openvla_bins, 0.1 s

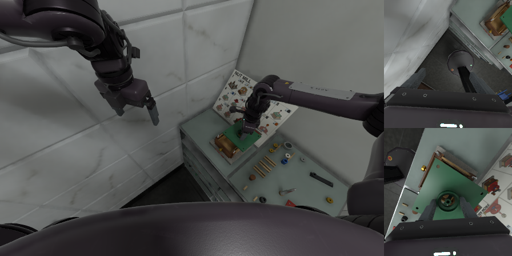R 264 26 693, 1 58 81, 29 -78 56, 58. L -163 -36 398, 0 58 82, 95 25 -17, 110. Base. Camera 745, 0 -57 -82

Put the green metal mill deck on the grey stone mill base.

121 128 132 128 129 129 111 128 128 128 128 128 128 255 128 128 128
